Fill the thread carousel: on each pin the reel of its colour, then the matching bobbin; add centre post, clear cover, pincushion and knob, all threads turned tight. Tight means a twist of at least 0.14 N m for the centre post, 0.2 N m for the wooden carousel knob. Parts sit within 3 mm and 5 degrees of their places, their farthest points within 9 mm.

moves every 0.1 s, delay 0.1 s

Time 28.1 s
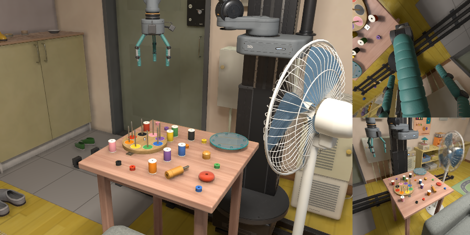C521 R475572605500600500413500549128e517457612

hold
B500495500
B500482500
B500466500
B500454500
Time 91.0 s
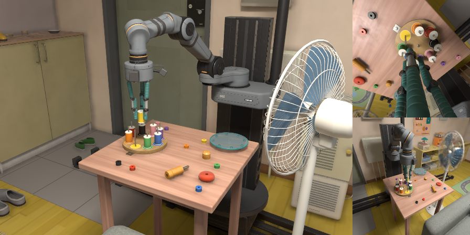C521 R466603523501600500425501566025e504531567

R489507493499507501500
hold
hold
R500499500500500500500
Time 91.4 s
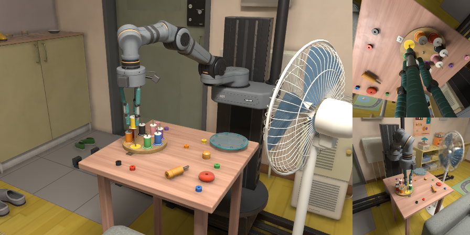C521 R461607520500600500433500574025e501538563

hold
hold
R501503500
R502505499
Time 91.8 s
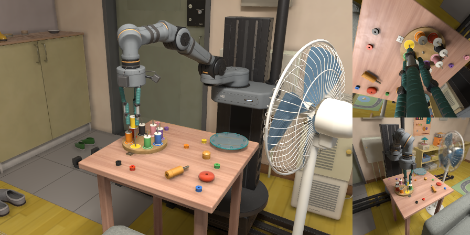C521 R461607520500600500433500574025e501538563

R502506499
R501508500
R500515500
R500522500
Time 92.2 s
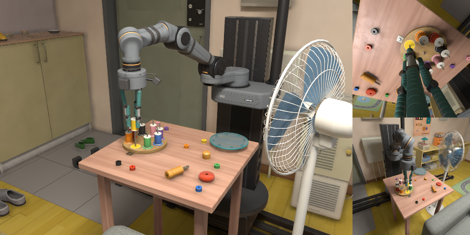C521 R461609519500600500433500574025e501537563

R500528500
R500529500
R500525500
R500519500
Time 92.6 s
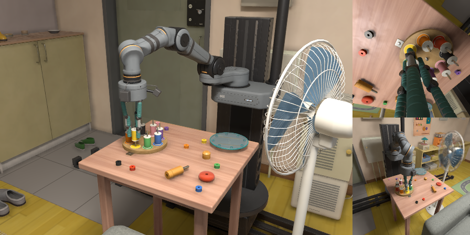C521 R461621519500600500433500574025e500539563

R500510500
R500503500
hold
hold
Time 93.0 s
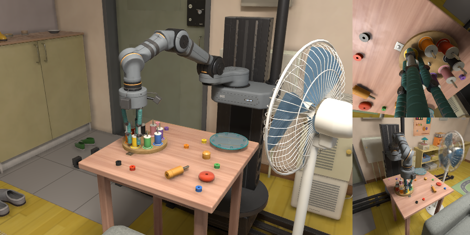C521 R461626519500600500433500574025e500540563

R500500500500500500514
hold
hold
hold
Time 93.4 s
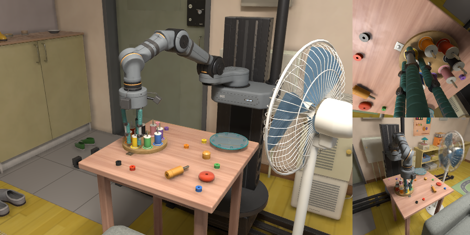C521 R461626519500600500433500574036e500540563

hold
hold
R500494500
R500484500
R499472499
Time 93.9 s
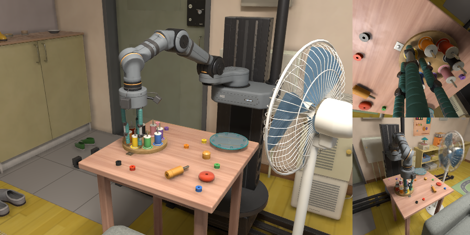C521 R461625519500600500433500574040e500540563

R498463497500498501500
R496465490499495503500
R492477482498492505500
R489492476497488508500
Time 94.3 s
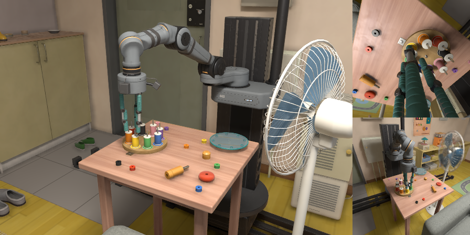C521 R460611517498600498430500572040e501538562

R487504471496486509500
R486511470495486510500
R485516469495486510500e501512495
R486522469495485510500e498516495
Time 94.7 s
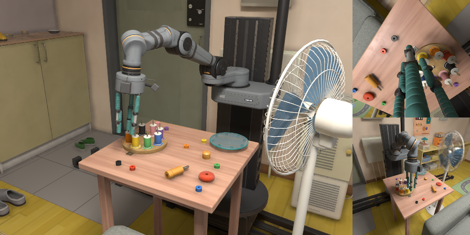C521 R455611506486599492418493557040e503542557

R485527469494485510500
R488528473495488508500
R492525482496492506500
R496518489497495504500
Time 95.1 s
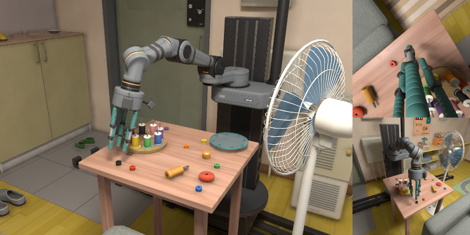C521 R449622494476595482410485540040e502550555

hold
R499502499
hold
hold
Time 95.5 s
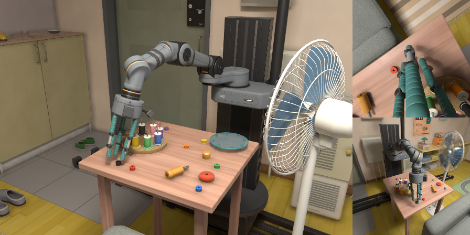C521 R448626491474594478408483537040e502551555

hold
R500506500
R501513499
R501515500
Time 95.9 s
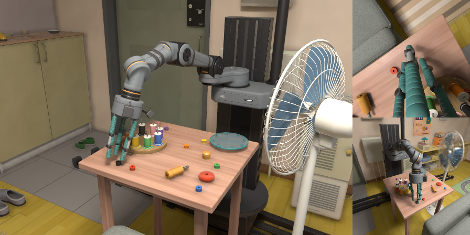C521 R448627491474594478408483537040e501552555

R500512500
R500506500
hold
hold
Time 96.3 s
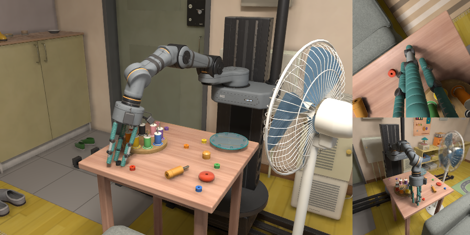C521 R448632491474594478409483537040e501554555

hold
R500500500500500500480
hold
hold
hold
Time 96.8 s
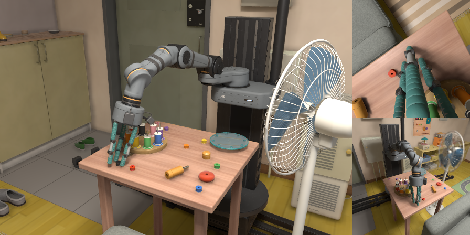C521 R448632491474594478408483537031e501554555

hold
hold
R500499500500500500495
R500491501
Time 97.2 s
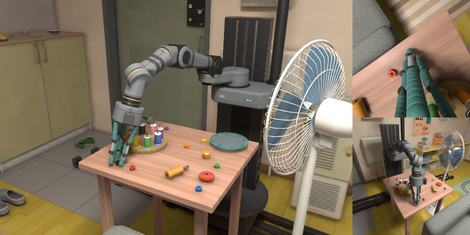C521 R448632491474594478408483537024e501554555

R500481503
R502469509500501500500
R505463517501503500500
R507463527501504500500
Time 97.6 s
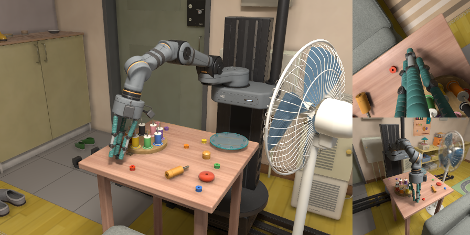C521 R449625492473594478409483537024e502549557

R510468535500505499500
R511474541500506499500
R512480544501507499500
R513486545501507499500
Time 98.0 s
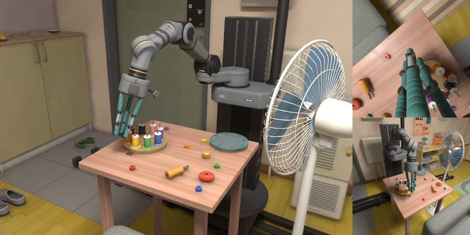C521 R452610506471594479412483544024e506532570

R513490547501507499500
R513493549501508499500
R513497549501508499500
R513502547501507499500e509486535
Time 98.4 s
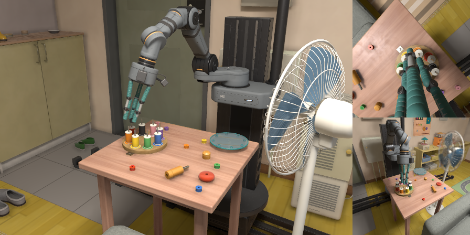C521 R458605527469594483417483553024e511519587

R512506544501507499500
R509509533501505499500
R506511519501503499500
R503508508
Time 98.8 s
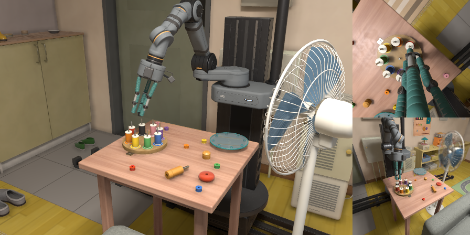C521 R463607545468594486422483561024e515514601

hold
hold
hold
R499503500
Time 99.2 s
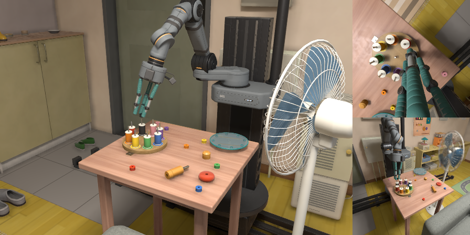C521 R464609547469594487423483562024e515513602

R498506500
R498509500
R499511500
R500514500
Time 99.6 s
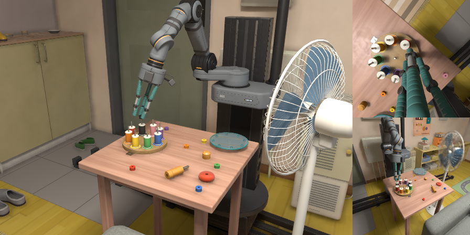C521 R463611547469594487423483562024e514514601

R500516500
R500512500
hold
hold
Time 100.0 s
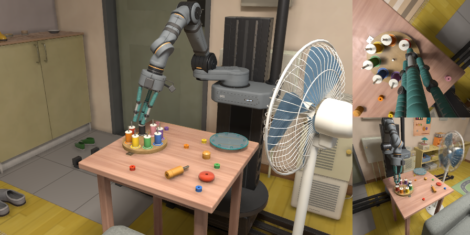C521 R463617547469594487423483562024e513516599

R500499500500500500514
hold
hold
hold
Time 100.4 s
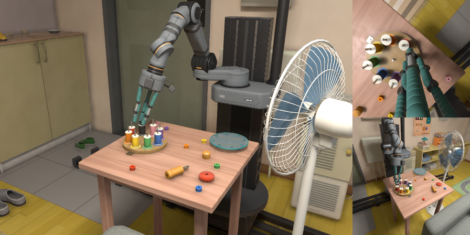C521 R463617547469594487423483562029e513516599

hold
hold
R501499500
R501492501
R503484502500500499500
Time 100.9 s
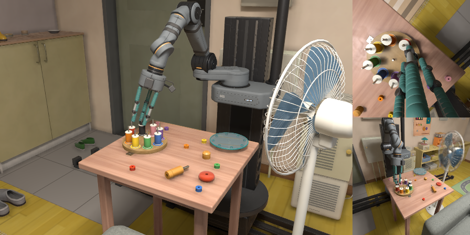C521 R463617547469594487423483562038e513516599

R510480508502499496500
R517482515503497494500
R526492522505496491500
R533503528506495488500
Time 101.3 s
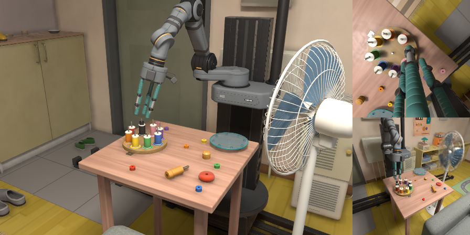C521 R467609550473596488421485560038e516512604

R535515529506495487500
R534524528506495488500
R530531525506496490500
R525533520505496491500
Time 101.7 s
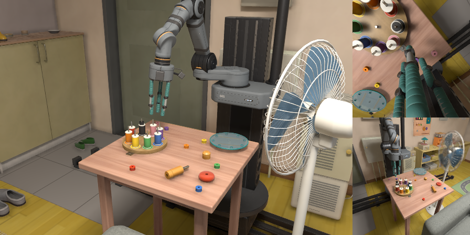C521 R482614563491599495415495553038e517511608

R515529513503498494500
R507522507502499497500
R503511503
R501503500
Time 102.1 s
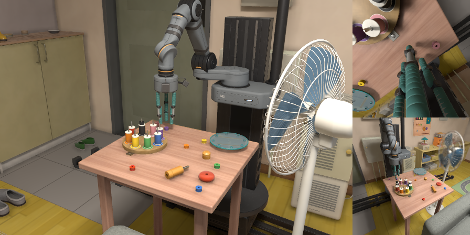C521 R489627569500600500413500549038e514514605

hold
hold
R499507499
R499513499
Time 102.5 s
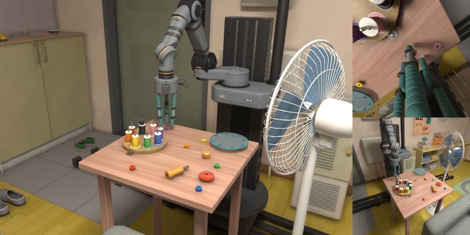C521 R490628569500600500413500549038e514514605

R499515500
R500512500
R500506500
hold
